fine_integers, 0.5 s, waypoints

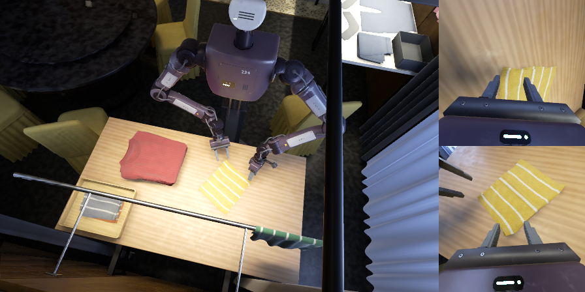R 282 -1 886, 55 34 -76, 42 -90 -10, 52. L 354 188 881, 42 -9 -90, 81 -42 42, 51. Base. Camera 905 52 2265, -45 -6 -89, -21 98 4
28183,-126,88614,-26837,-5395,-9476,5163,35385,18788,88129,23725,14837,4574,5117,0,0,0

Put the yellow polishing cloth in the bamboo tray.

29691,-398,88509,-27205,-570,-7405,5463,36573,17990,88124,24201,14983,3625,5417,-3,3,-1
